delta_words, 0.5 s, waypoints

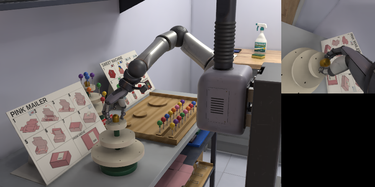R -110 467 1098, 1 100 1, -96 1 -29, 32, tips 13 16 104, 20 61 106, 5 62 105, -8 34 55. Base. Camera 676, -1 32 95, 100 3 0

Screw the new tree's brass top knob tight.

R left 1 up 1 ccw 23 tipleft 1 open 1t500500500i500500500m500500500r500500500
